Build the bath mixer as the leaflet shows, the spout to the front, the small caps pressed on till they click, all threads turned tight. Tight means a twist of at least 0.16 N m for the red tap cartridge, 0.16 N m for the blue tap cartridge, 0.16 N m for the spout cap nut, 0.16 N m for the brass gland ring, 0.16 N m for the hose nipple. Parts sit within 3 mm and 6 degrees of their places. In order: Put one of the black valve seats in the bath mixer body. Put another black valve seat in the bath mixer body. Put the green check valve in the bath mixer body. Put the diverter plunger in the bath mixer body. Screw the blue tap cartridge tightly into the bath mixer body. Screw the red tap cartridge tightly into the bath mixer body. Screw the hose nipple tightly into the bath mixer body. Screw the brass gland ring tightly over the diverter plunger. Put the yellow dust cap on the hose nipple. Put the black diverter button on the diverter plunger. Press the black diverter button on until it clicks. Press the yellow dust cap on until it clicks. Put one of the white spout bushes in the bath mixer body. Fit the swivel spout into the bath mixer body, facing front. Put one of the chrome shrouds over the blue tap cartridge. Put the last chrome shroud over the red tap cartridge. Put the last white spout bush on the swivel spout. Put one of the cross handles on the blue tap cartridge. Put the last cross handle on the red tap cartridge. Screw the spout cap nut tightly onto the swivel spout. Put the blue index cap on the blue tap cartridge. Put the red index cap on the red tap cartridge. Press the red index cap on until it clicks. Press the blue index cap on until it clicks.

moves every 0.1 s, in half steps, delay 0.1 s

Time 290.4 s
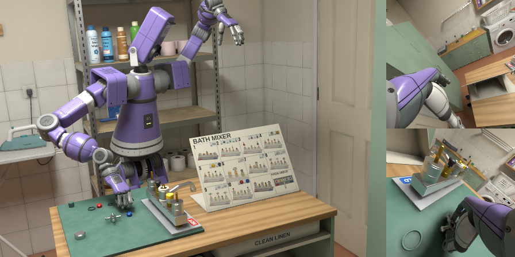C515 R422676631500600500565500424012t517527607i517565608m506543574r490540566e342599676 L540526738500600500434500575096t515512623i521394624m504394625r487393622e511513821

Rt501503500i501495500
Rt500499499i500499499
Rt500502498i500497498m500500499r500500499
Rt500504497i501495497m500500497r500500497
Rt500506497
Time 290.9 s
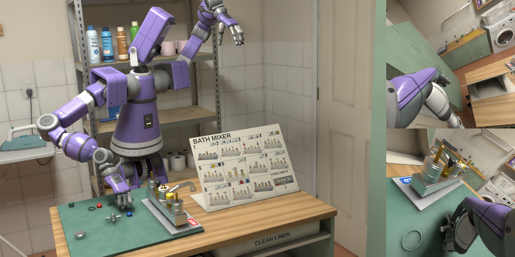C515 R422676631500600500565500424011t517527606i518562608m506543574r490540566e342599676 L540526738500600500434500575096t515512623i521394624m504394625r487393622e511513821

Rt500506498i501493497m500500497r500500497
Rm500500497r500500497
Rm500500497
R500494500502502499500m500500497r500500497
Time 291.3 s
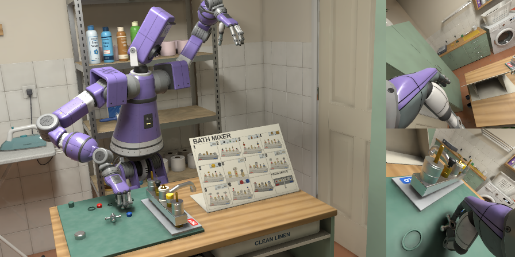C515 R422676631500600500565500424008t517530606i518562608m506544570r490540562e342599676 L540526738500600500434500575096t515512623i521394624m504394625r487393622e511513821

R498486501
R498468501m500500497r500501497
R499452498
R500440500m500500497r500501498e494428475
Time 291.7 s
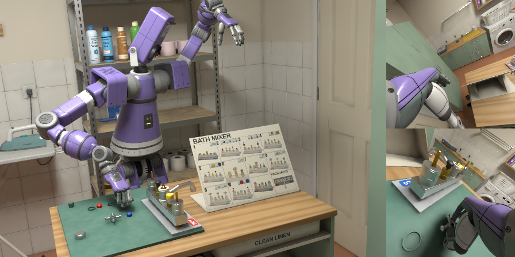C515 R422672631500600500564500423008t517530606i518562608m506544567r490540559e341596675 L540526738500600500434500575096t515512623i521394624m504394625r487393622e511513821

R499428498499500498500e501394464
R502426499e525348449
R504426502m500501498r500501499e543338452
R500420500
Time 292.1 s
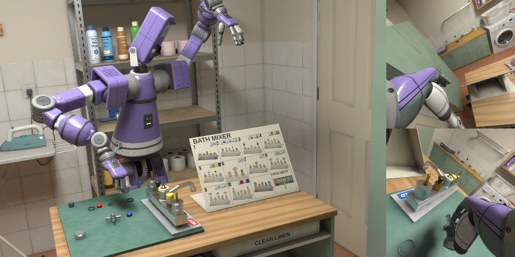C515 R422658631501600500564499423008t517530606i518562608m506544564r490541557e343573667 L540526738500600500434500575096t515512623i521394624m504394625r487393622e511513821

R497428499
R497440499
R498456501
R500474500
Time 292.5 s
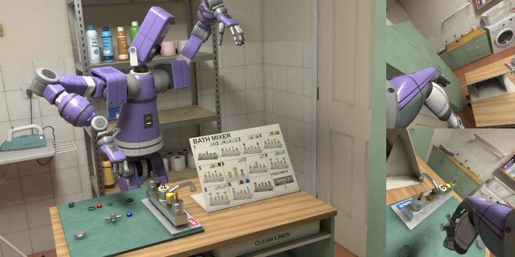C515 R422642631501600500564499423008t517530606i518562608m506545563r490542556e348548666 L540526738500600500434500575096t515512623i521394624m504394625r487393622e511513821

R500488500
R500494500
hold
hold
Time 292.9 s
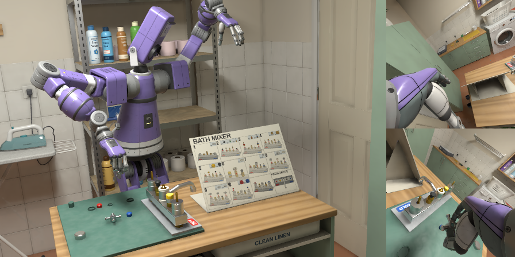C515 R422638631501600500564499423008t517530606i518562608m506545563r490542556e349544667 L540526738500600500434500575096t515512623i521394624m504394625r487393622e511513821

hold
B498497506
B495490517
B492481530
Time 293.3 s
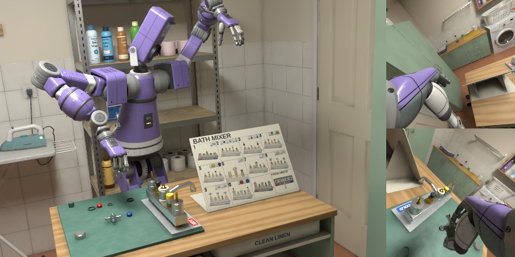C515 R423638631501600500565500424008t517530606i518562608m506545563r490542556e349544667 L540526739500600500433500575096t515512623i521394624m504394625r487393622e510513822

R493500497 B489474540
B487471547
B486468552
B487468552
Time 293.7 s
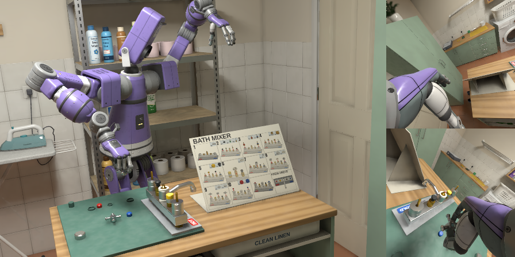C515 R427638626501600500574500433008t517530606i518562608m506545563r490542556e350544654 L529526749500600500425500566096t515512623i521394624m504394625r487393622e492513827

B488470547
B489475541
R503500501 B491481532
B495488520
